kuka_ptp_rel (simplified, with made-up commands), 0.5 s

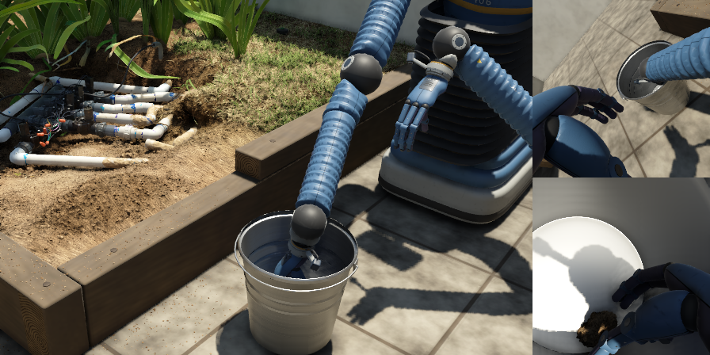R joints 85 -7 -55 14 33 -64 82, 945 -20 42, -27 37 -89, 48 -75 -45, 69, tips 15 -1 143, 24 83 142, 6 83 142, -9 31 70. L joints 60 24 -41 128 13 -106 48, 672 79 447, 0 0 -100, -100 0 0, 116, tips 15 27 139, 23 -111 142, 6 -111 142, -11 -112 137. Torso joints 9. Camera 2010 631 1086, -70 -52 -48, -62 79 4

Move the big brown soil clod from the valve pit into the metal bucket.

R: PTP_REL {A1 -1.08, A2 8.67, A3 -8.09, A4 19.96, A5 6.06, A6 -9.64, A7 7.48}
R: SET_middle({middle_x 1.0, middle_y -0.2, middle_z 0.0})
L: PTP_REL {A1 -0.12, A2 0.02, A3 0.07, A4 -0.02, A5 0.12, A6 0.06, A7 0.05}
SET_torso({t1 0.9})
